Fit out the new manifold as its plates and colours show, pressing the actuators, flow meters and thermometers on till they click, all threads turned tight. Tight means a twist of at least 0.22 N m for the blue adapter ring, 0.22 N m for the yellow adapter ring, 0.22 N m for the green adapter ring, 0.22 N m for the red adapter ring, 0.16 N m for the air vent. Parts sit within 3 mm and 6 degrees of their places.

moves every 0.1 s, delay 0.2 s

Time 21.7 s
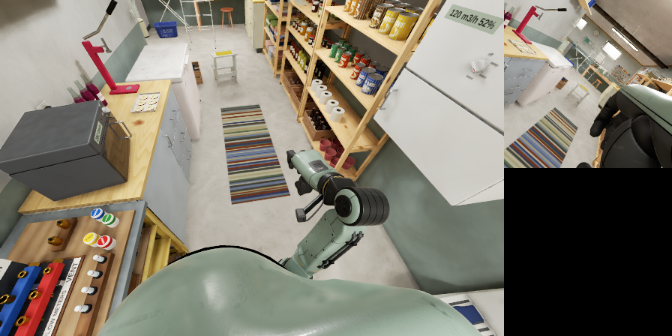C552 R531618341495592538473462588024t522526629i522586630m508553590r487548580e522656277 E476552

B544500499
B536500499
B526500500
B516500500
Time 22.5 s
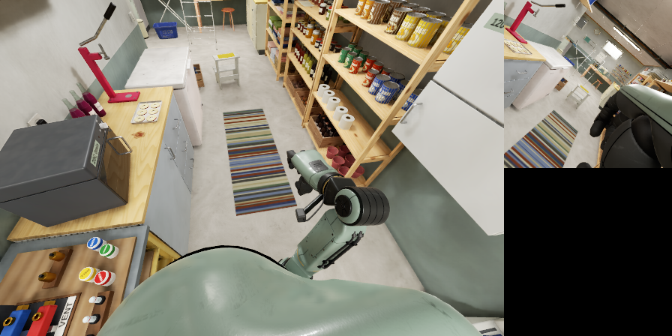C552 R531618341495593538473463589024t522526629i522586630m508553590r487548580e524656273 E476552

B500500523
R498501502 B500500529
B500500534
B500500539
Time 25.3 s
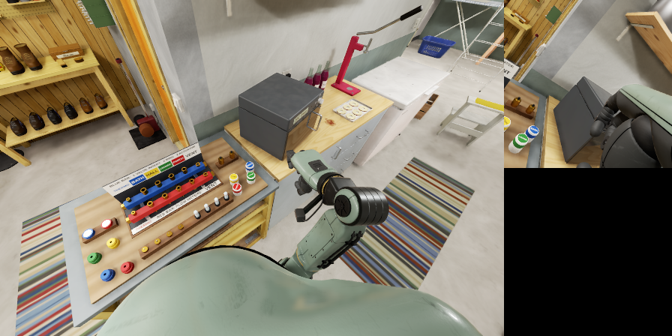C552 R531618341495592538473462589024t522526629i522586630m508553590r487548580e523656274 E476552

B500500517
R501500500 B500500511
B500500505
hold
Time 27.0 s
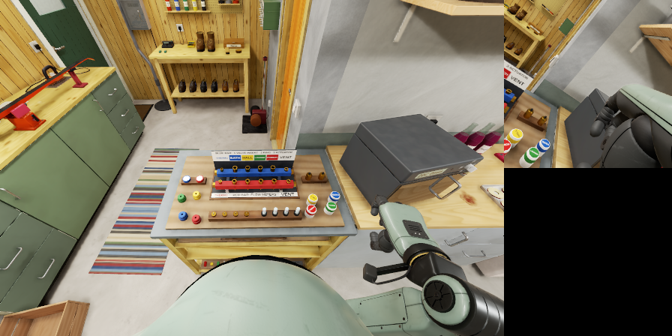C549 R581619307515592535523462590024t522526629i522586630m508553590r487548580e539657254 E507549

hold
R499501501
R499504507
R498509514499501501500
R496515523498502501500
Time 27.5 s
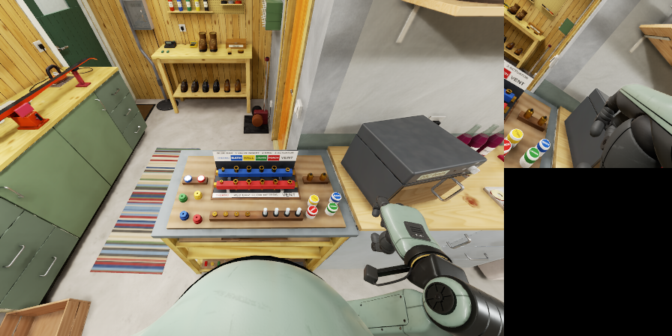C549 R581620309515592535523462590024t522526629i522586630m508553590r487548580e538657254 E507549

R493520531498502501500
R489524535498502501500
R486525537498502501500
R483526537498503501500
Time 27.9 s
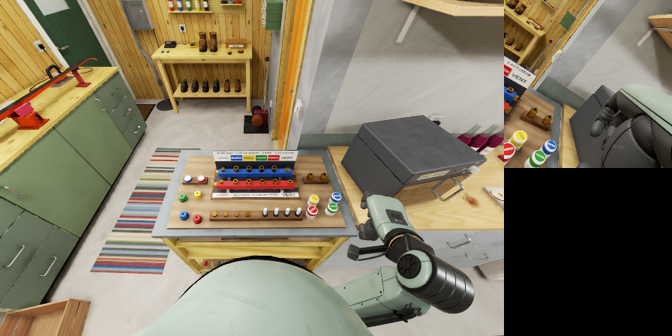C549 R578628321514594531526466590024t522526629i522586630m508553590r487548580e529660259 E507549

R479526535498503501500
R475525533497503501500
R473524531497502502500
R470524528498502502500
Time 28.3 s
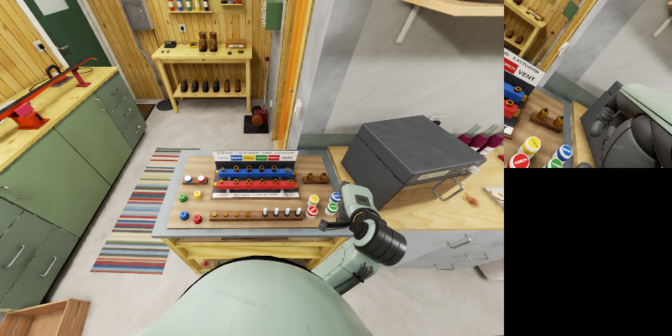C549 R569640336513596526531471591024t522526629i522586630m508553590r487548580e517663261 E507549

R467523525498503501500
R464521522498503501500
R462519520499502502500
R461518517499502502500
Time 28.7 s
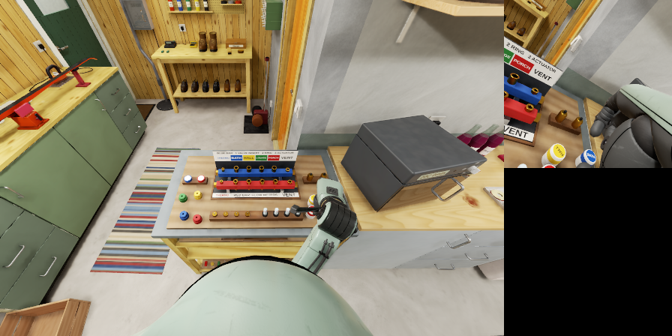C549 R555650347511597521535476590024t522526629i522586630m508553590r487548580e507664259 E507549

R461518515498502502500
R460517513498502502500
R459515511498502502500
R458514509498502501500
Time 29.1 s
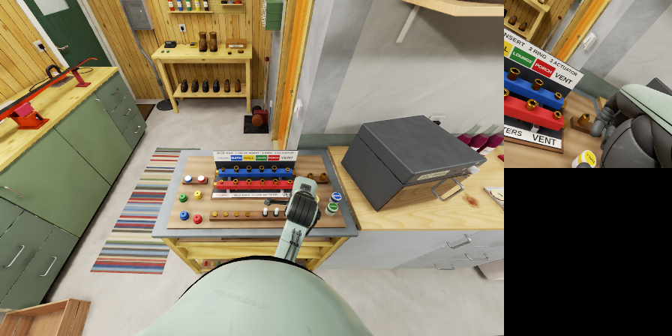C549 R538658354510598518539480590024t522526629i522586630m508553590r487548580e501665255 E507549

R457513507498501501500
R456512505498501502500
R456512504498502502500
R455511503498502502500
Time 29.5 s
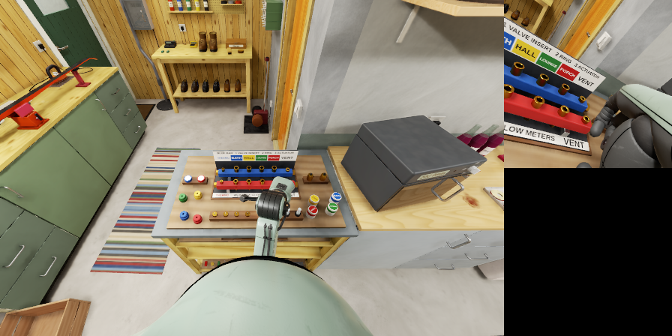C549 R519664357509599514542483589024t522526629i522586630m508553590r487548580e499665253 E507549

R454511502498501502500
R452510501498501502500
R451510500498501502500
R449510498498501502500
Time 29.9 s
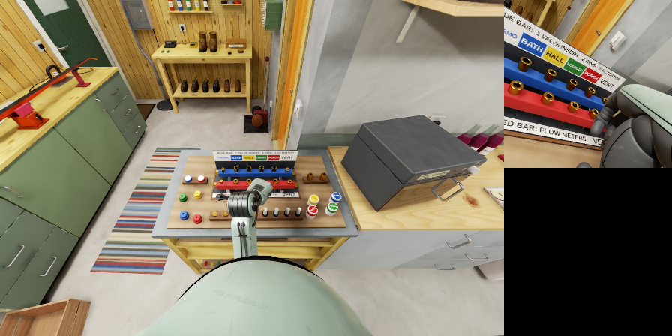C549 R498668358507599511545487588024t522526629i522586630m508553590r487548580e497665254 E507549

R449509497498502502500
R448508497498502502500
R448508496497501502500
R451507495497501502500
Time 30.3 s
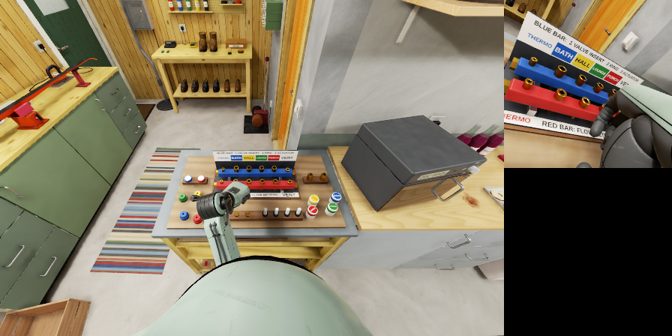C549 R475673357506599509548490587024t522526629i522586630m508553590r487548580e493665258 E507549

R457506495498501502500
R468504496
R478502497499500502500
R490501498
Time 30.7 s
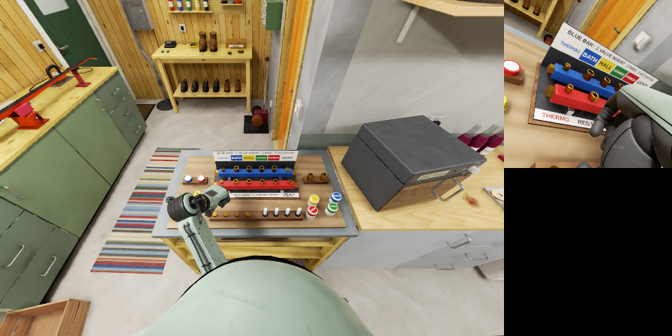C549 R457675355504600506549492587024t522526629i522586630m508553590r487548580e487663263 E507549

hold
R500500500
hold
hold
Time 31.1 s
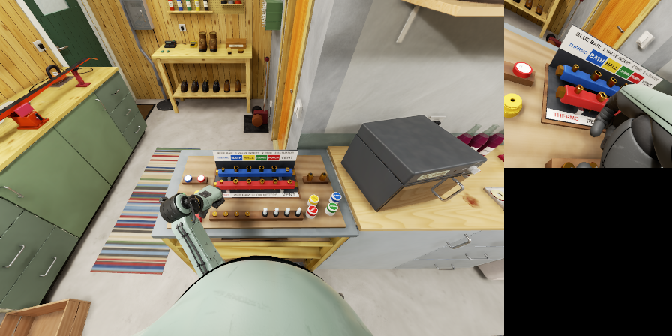C549 R454676354503600505549494587024t522526629i522586630m508553590r487548580e486663263 E507549

hold
R500502500
R500508500e500508501
R500514500e499515501
R500514500e499516501
R500508500e499510501
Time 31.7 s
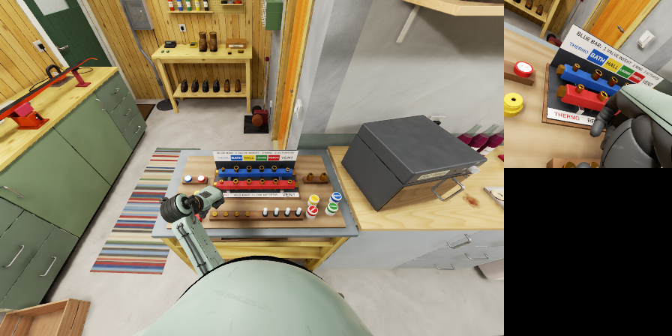C549 R454676354503600505549494587024t522526629i522586630m508553590r487548580e486664263 E507549

hold
hold
hold
hold
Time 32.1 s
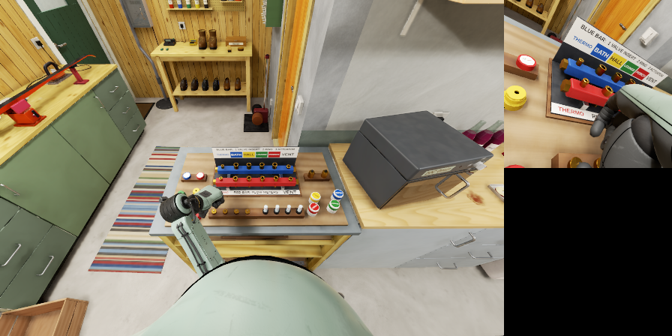C549 R454675354503600505549494587024t522526629i522586630m508553590r487548580e486663264 E507549

R501503500500496500500t500502500i500498501
R502507500500491500500i500498500
R503510499500487500500t501510497i501491497m500500497r500501497
R504512499500484500500t500502500i500498500m500499500r500501500
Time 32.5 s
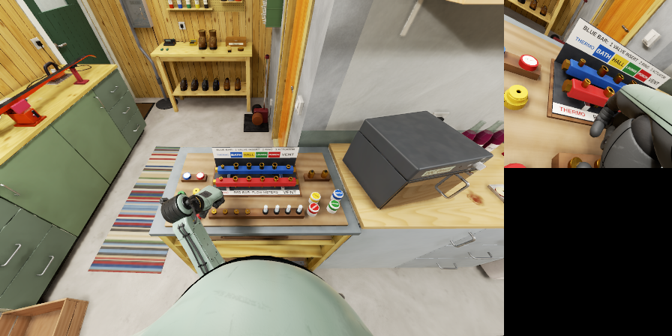C549 R454677354503600505544494590022t522528629i522585631m508553590r487548580e488664262 E507549

R503513499500482500500t501504499i501495499m500500499r500500499
R503512499501483500500t500497501i500503501m500500502r500499501
R503509499501486500500m500500501
R502507499500490500500i499503501r500500501
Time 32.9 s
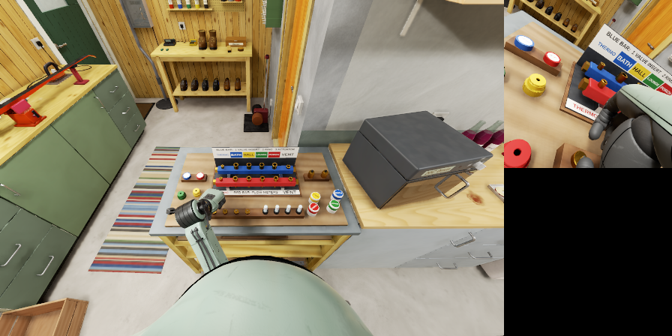C549 R455682354502600506519494598015t523532628i523580629m508552589r487548579e494665255 E507549

R501504499500495500500
hold
hold
hold
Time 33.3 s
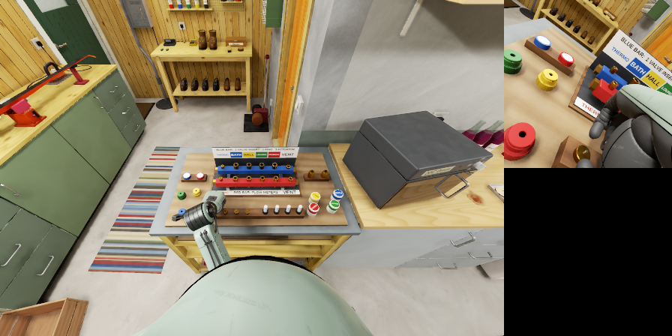C549 R456684354501600506510494599019t523530628i523583630m508552590r487548580e496665252 E507549

R500504500t500503500i501497500
R500509500t500505500i501495500
R500510500
R500508500i500495500
R500504500i500495500
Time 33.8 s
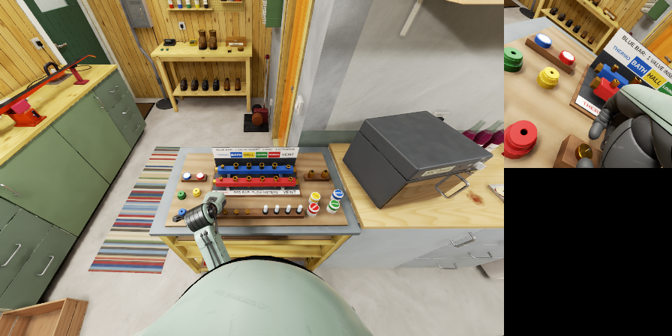C549 R456687354501600506510494599013t523533628i524579630m508552590r487548580e496665251 E507549

R500502500i500495500
Rt500502501i501495500
Rt500500501i500499500
Rt500502499i500497498m500500499r500500499
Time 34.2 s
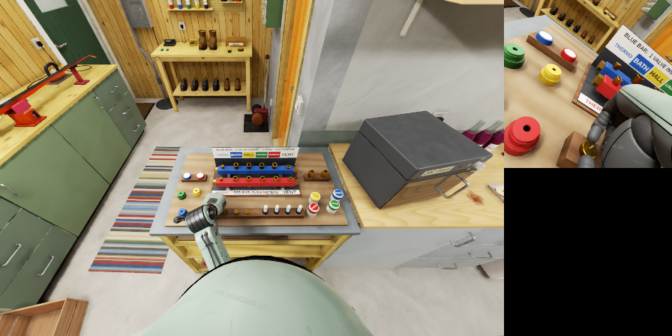C549 R456688354501600506510494599009t522535628i524574631m508552590r487548580e496665251 E507549

Rt501506498i501494497m500500496r500500496
Rt501509497i502491496
Rm500500496r500500496
R500497500t501510497i502490496m500500496r500500497
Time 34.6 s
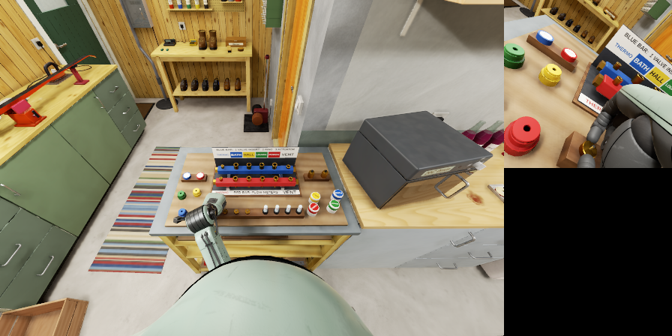C549 R456688354501600506510494599007t522537627i524573630m508552587r487548577e496665251 E507549

R500491500m500500496r500500497
R500482501m500500496r500501497
R501476502m500500496r500501497
R504476509500504500500
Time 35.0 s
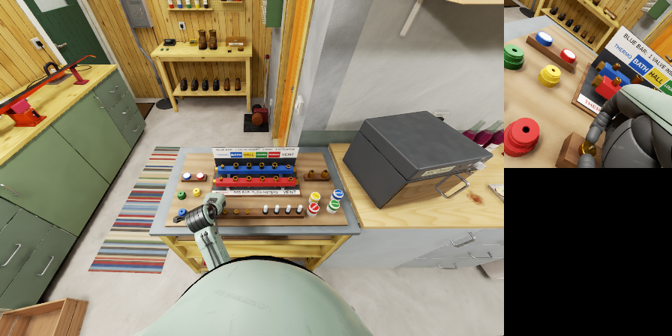C549 R456685353501600506510494599006t522537628i525573631m508552582r487549573e496665252 E507549

R507480519500509500500m500500497r500501497
R510484529499514500500
R513487536499518500500m500501498r500501498
R514488539500519500500
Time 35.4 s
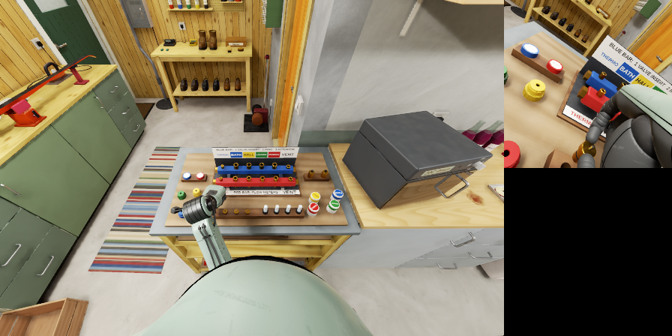C549 R458676360501600506519494598006t522537628i525573631m508552578r486550569e490664263 E507549

R515489539501519500500m500501499r500501499
R515488539501519499500
R515488539500519499500
R514489540500519500500
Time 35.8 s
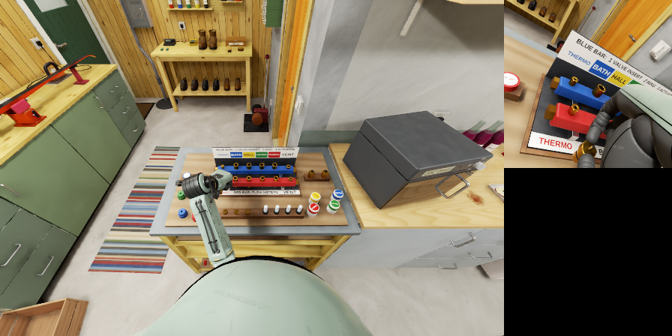C549 R465671376502600505547494588007t522537628i525573631m508554576r486551568e483659280 E507549

R515490540501519500500
R515491539501519499500
R515493538501519499500
R513496536501517500500
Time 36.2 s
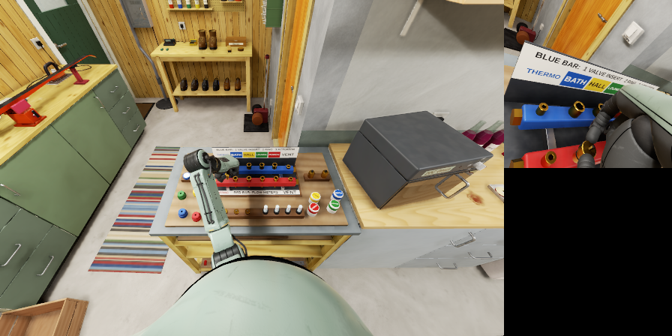C549 R471666394504600504570495571007t522537628i525573631m508554576r486551568e478649298 E507549

R511499532500515500500
R509501524500511500500
R506501515501507500500
R503501507
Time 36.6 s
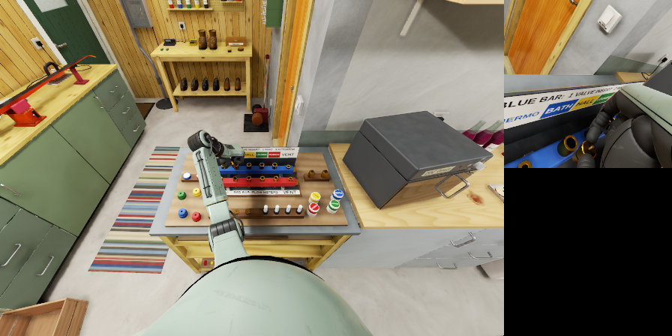C549 R477665409505600502586495551007t522537628i525573631m508554576r486551568e476638313 E507549

R501500501501501500500
hold
hold
hold
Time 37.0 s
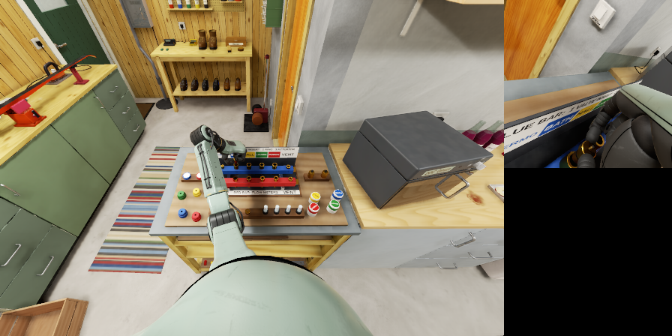C549 R478665411505600503588494547007t522537628i525573631m508554576r486551568e476637314 E507549

hold
R500501500
R500502500
R500505500t502510496
R500506500
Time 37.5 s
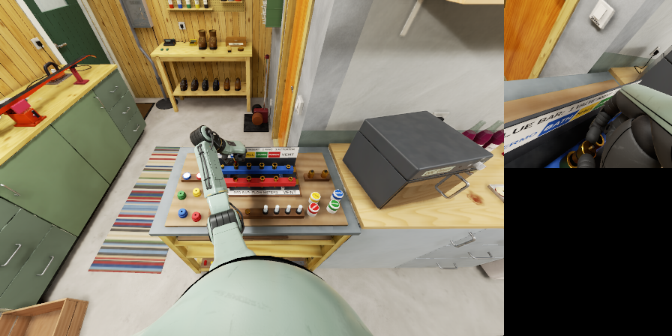C549 R478666412505600503588494547007t522537628i525573631m508554576r486551568e476637314 E507549

R500504499
hold
hold
hold
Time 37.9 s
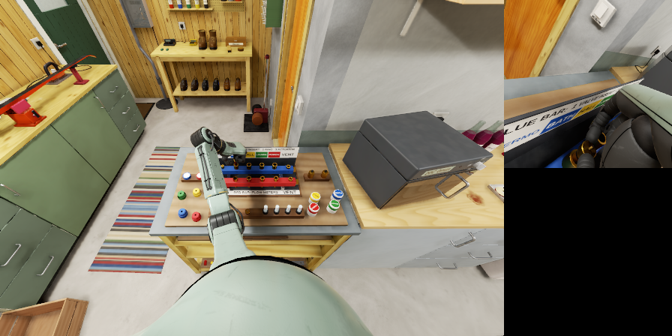C549 R478667411505600503588494547007t523537628i525573631m508554576r486551568e476638314 E507549

R500502500t502517492i502485492m500500501
R500503500t503524487i504478487
R500504500
R500505500t503525486i505477486m500500499
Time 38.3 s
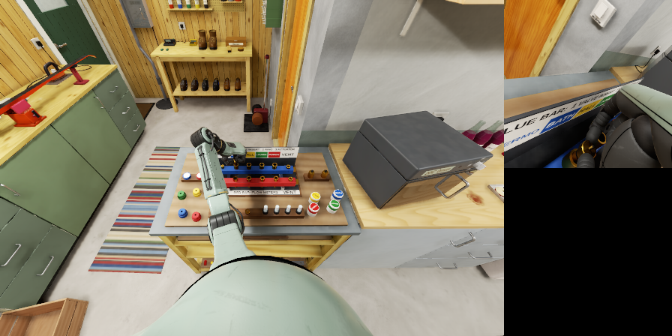C549 R478667412505600503588494547007t523537628i524573631m508554576r486551568e476638314 E507549

R500508500
R500510500
R500513500
R500516500
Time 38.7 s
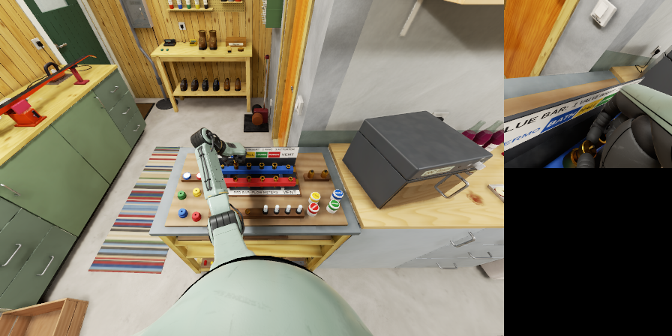C549 R478669412505600503588494547007t523537628i524573631m508554576r486551568e476638314 E507549

R500517501
R500517501
R501513500
hold
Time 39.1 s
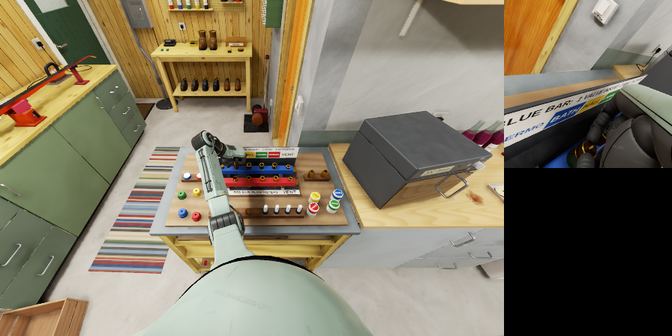C549 R478672412505600503588494547007t523537628i524573631m508554576r486551568e477639313 E507549

hold
R500504500t501513494i502487494
R500501500t501500500i500499500
Rt500499500i500501500
R500500500
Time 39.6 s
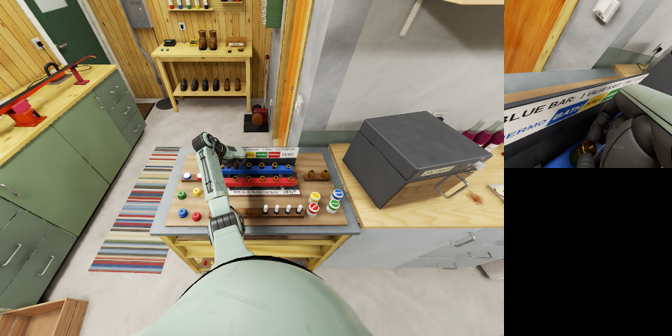C549 R478673412505600503588494547007t523537628i524573631m508554576r486551568e477639313 E507549

R500499500t500499500i500501500
R500497501t500498500
R500491501t500494501i499505499m500500501r500500501
R500485499t500491501i499509499m500499506r500498505
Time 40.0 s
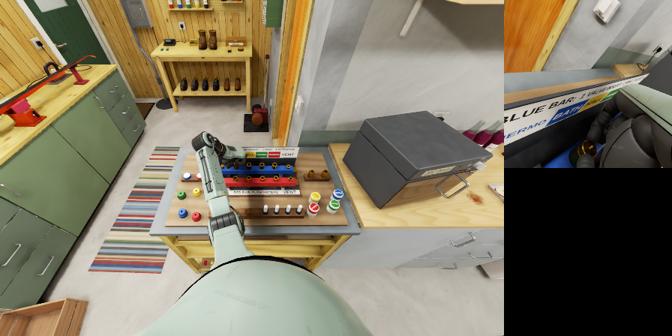C549 R478672411505600503588494547010t523535628i524575631m508554576r486551568e477639313 E507549

R499486491500496499500t499495500i499507500m500500507r500499506
R497492482500491499500t499499500m500500507r500499507
R496499472500487500500m500500507r500499506
R495504465500483500500t500501500m500499506r500499505
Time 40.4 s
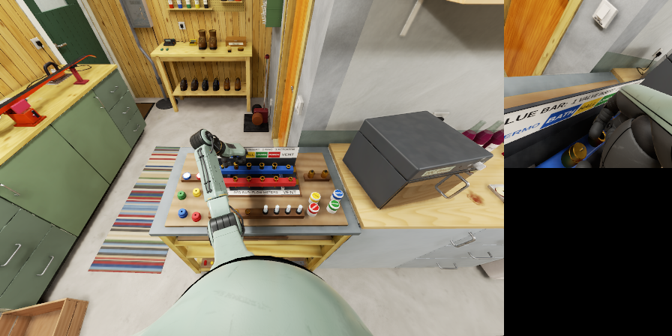C549 R477667408506600503585493553021t522528629i523583631m508553583r486550574e477641309 E507549

R494507461499481500500r500499503
R493507460499481500500m500500502
R494508461500481500500
R494510461500481500500r500500501
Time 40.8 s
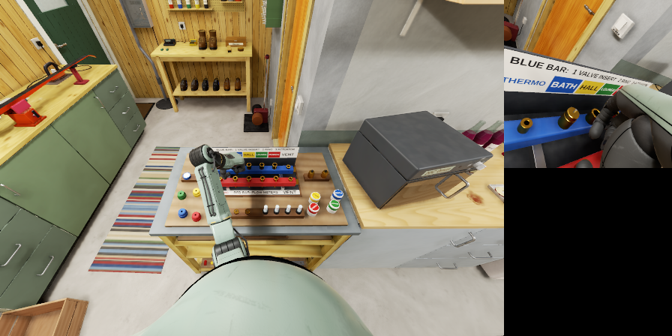C549 R475669391505600505567493574019t522529629i523583631m508552589r487548579e482654292 E507549

R494511460499481500500
R494513460499481501500
R494515461499481501500
R494516462499481500500
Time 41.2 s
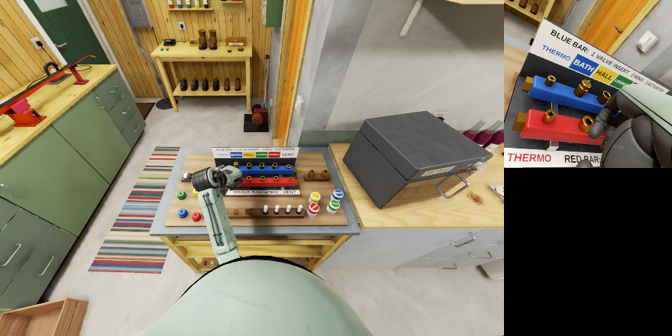C549 R472674374503600506543493590019t522529629i523583631m508553589r487548580e489662272 E507549

R494517465500483500500
R495517469500485501500
R496514476499489501500
R498511484499492500500
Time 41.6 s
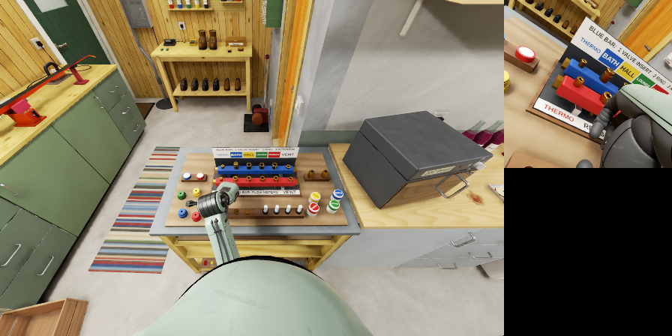C549 R469681358502600507517493598019t522529629i523583631m508553589r487548580e496665253 E507549

R499506492
hold
hold
hold
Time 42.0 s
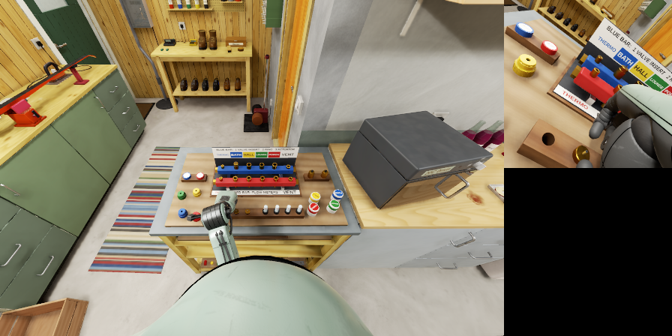C549 R468684354501600506510494599019t522529629i523583631m508553589r487548580e498665248 E507549

R500506500t500503500i501496500
R500510499t500505500i501495500
R500510499i501495500
R500508500i500495500
Ri500495500
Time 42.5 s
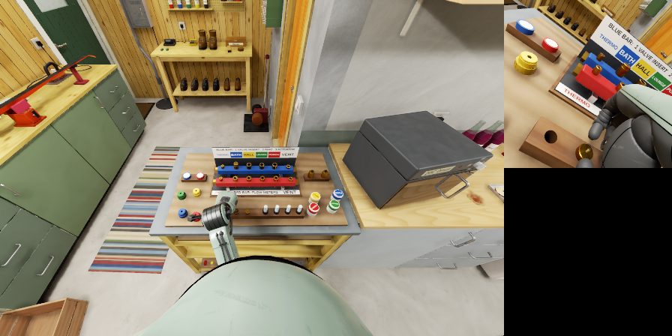C549 R468687354501600506510494599014t522533629i523579631m508553589r487548580e499665246 E507549

Rt500502501i500495500
Rt500503501i501495500
Rt500504501i500499500
R500503501t500501500i500498499
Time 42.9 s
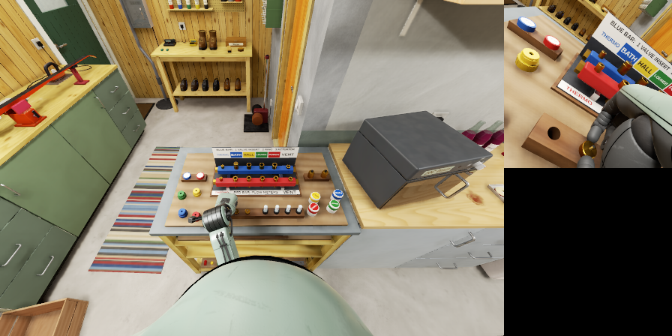C549 R468688354501600506510494599010t522535628i524574631m508553589r487548580e499665246 E507549

Rt501504498i501494497m500500498r500500497
Rt501508496i502491495m500500496r500500496
R500502501t501509496i502490495
R500497500t501509497i502490496m500500496r500500497
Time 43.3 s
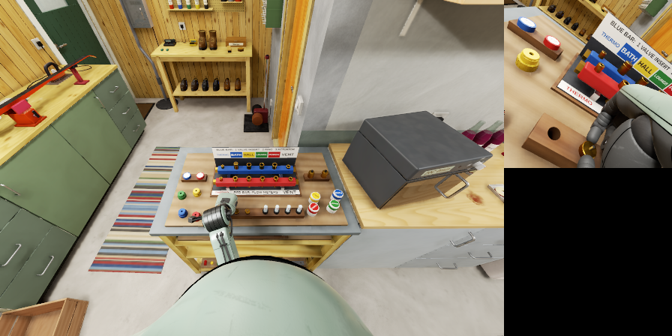C549 R468688354501600506510494599007t522536628i524573630m508553588r487549578e499665247 E507549

R500491500m500500496r500500497
R500483501m500500496r500500497
R501476502i501490495m500500496r500501497
R504475509500504500500m500500496r500501497
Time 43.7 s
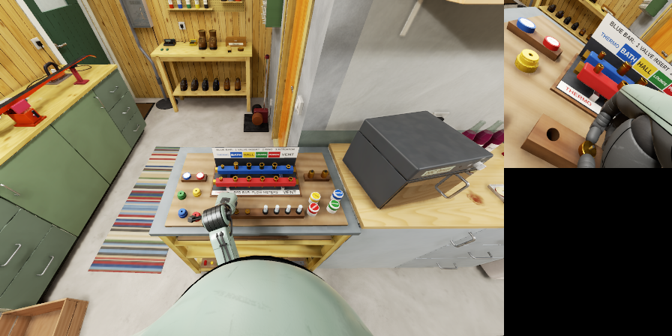C549 R468685354501600506510494599007t522537628i525572631m508553583r487549574e498665248 E507549

R508478519500509500500
R512483529500514500500m500501497r500501497
R516486536500517500500
R517486539500519500500
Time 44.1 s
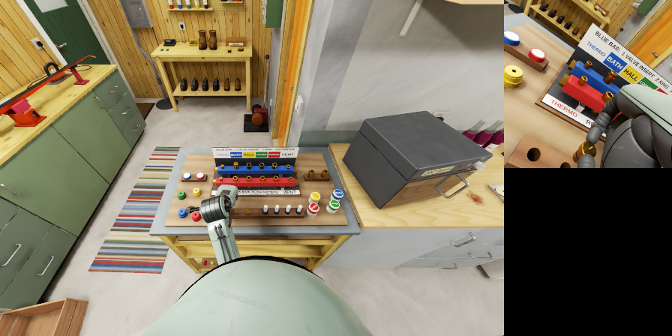C549 R471675359501600506519494598007t522537628i524572631m508553578r487550571e494664259 E507549

R518486539500519500500m500501499r500501498
R518486539500519499500
R517486539500519499500
R517489540501519499500
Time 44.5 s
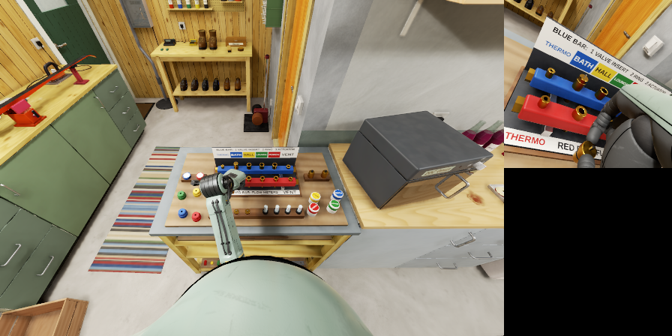C549 R479669376502600505546495588008t522537628i524572631m508554576r486551568e489660279 E507549

R518492540501519499500
R517494539500519500500
R517496538501519500500
R516499536501517499500
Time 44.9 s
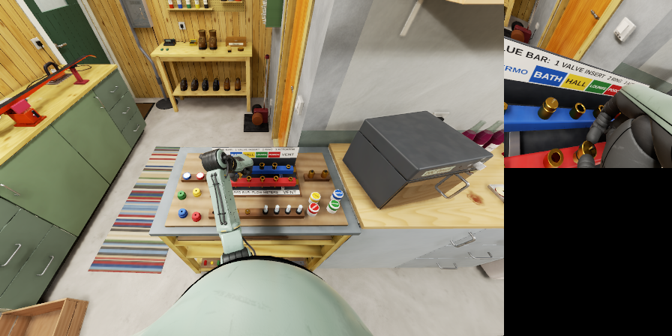C549 R487665394504600504570495571008t522537628i524572631m508555576r486551567e485651297 E507549

R514501532501515499500
R510502524501511500500
R507502515501508500500
R503501507
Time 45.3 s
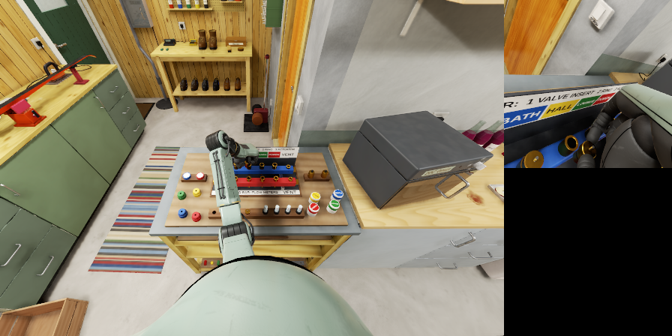C549 R493665409505600503586494552008t522537628i524572631m508555576r486551567e484642311 E507549

hold
hold
hold
R500500500
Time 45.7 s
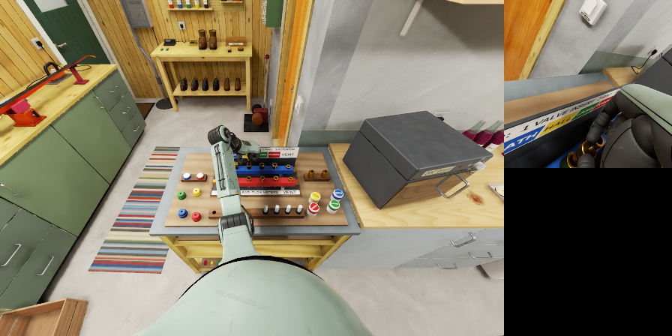C549 R495665412505600503588494547008t522537628i524572631m508555576r486551567e484640313 E507549

R500500500499500500500
R500501500498500501500
R500503500
R501506500499500501500
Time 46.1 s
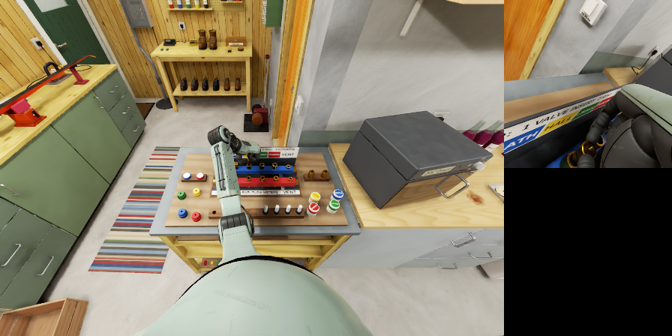C549 R494665412505600502588494547008t522537628i524572631m508555576r486551567e484640314 E507549

R500506500
R500503500
hold
hold
